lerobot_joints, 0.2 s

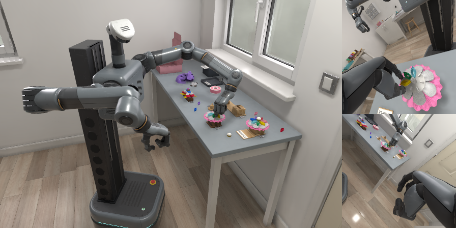R joints 89 147 -81 135 136 -64 -40, 343 -405 203, -1 0 -100, 74 67 -1, 8, tips 17 29 108, 25 63 109, 6 44 75, -13 40 67. L joints 96 52 -113 68 -23 75 71, 568 105 90, 0 0 -100, 52 85 0, 8, tips 17 -29 124, 25 -64 125, 6 -44 74, -13 -40 66. Torso joints 529. Base. Camera 546 -1100 757, -18 85 -49, 98 20 -1
{"right_j1.pos": 89.2, "right_j2.pos": 146.6, "right_j3.pos": -81.3, "right_j4.pos": 134.8, "right_j5.pos": 135.9, "right_j6.pos": -64.0, "right_j7.pos": -39.8, "right_grip.pos": 8, "right_thumb_x.pos": 17.1, "right_thumb_y.pos": 29.4, "right_thumb_z.pos": 107.5, "right_index_x.pos": 25.4, "right_index_y.pos": 63.1, "right_index_z.pos": 108.9, "right_middle_x.pos": 5.6, "right_middle_y.pos": 43.7, "right_middle_z.pos": 74.9, "right_ring_x.pos": -13.1, "right_ring_y.pos": 40.4, "right_ring_z.pos": 66.6, "left_j1.pos": 96.5, "left_j2.pos": 51.8, "left_j3.pos": -112.8, "left_j4.pos": 68.0, "left_j5.pos": -23.2, "left_j6.pos": 75.0, "left_j7.pos": 70.6, "left_grip.pos": 9, "left_thumb_x.pos": 17.0, "left_thumb_y.pos": -29.1, "left_thumb_z.pos": 123.8, "left_index_x.pos": 25.0, "left_index_y.pos": -63.7, "left_index_z.pos": 125.1, "left_middle_x.pos": 5.6, "left_middle_y.pos": -43.9, "left_middle_z.pos": 74.4, "left_ring_x.pos": -13.1, "left_ring_y.pos": -40.0, "left_ring_z.pos": 66.3, "t1.pos": 528.9, "forward.pos": 0.0, "left.pos": 0.0, "turn_left.pos": 0.0}

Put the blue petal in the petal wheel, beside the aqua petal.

{"right_j1.pos": 89.2, "right_j2.pos": 146.6, "right_j3.pos": -81.3, "right_j4.pos": 134.8, "right_j5.pos": 135.9, "right_j6.pos": -64.0, "right_j7.pos": -39.8, "right_grip.pos": 8, "right_thumb_x.pos": 17.2, "right_thumb_y.pos": 29.4, "right_thumb_z.pos": 107.6, "right_index_x.pos": 25.9, "right_index_y.pos": 63.3, "right_index_z.pos": 108.9, "right_middle_x.pos": 5.6, "right_middle_y.pos": 43.7, "right_middle_z.pos": 75.0, "right_ring_x.pos": -13.3, "right_ring_y.pos": 40.4, "right_ring_z.pos": 65.9, "left_j1.pos": 97.4, "left_j2.pos": 51.7, "left_j3.pos": -112.5, "left_j4.pos": 67.4, "left_j5.pos": -23.0, "left_j6.pos": 76.2, "left_j7.pos": 71.1, "left_grip.pos": 9, "left_thumb_x.pos": 17.2, "left_thumb_y.pos": -29.1, "left_thumb_z.pos": 123.8, "left_index_x.pos": 24.8, "left_index_y.pos": -63.5, "left_index_z.pos": 125.1, "left_middle_x.pos": 5.6, "left_middle_y.pos": -44.1, "left_middle_z.pos": 74.1, "left_ring_x.pos": -13.4, "left_ring_y.pos": -40.0, "left_ring_z.pos": 65.8, "t1.pos": 528.9, "forward.pos": 0.0, "left.pos": 0.0, "turn_left.pos": 0.0}
